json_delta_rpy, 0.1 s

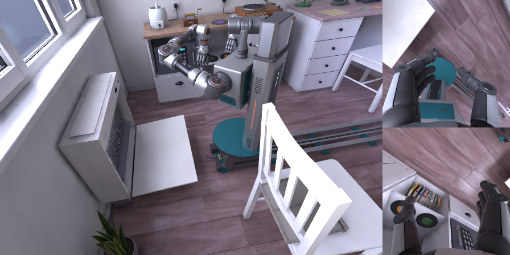R 403 -518 682, 0 0 -100, 0 100 0, 126, tips 0 -75 145, 23 74 147, 0 74 147, -23 74 147. L 383 -75 718, 0 0 -100, 0 -100 0, 44, tips 0 32 145, 23 -30 147, 0 -30 147, -23 -30 147. Base. Camera -482 1072 1376, 51 -54 -67, -77 -63 -8

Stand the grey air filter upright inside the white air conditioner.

{"right": {"position": {"x": -0.1, "y": 0.1, "z": -3.0}}, "left": {"position": {"x": 0.0, "y": 0.1, "z": -3.1}}}
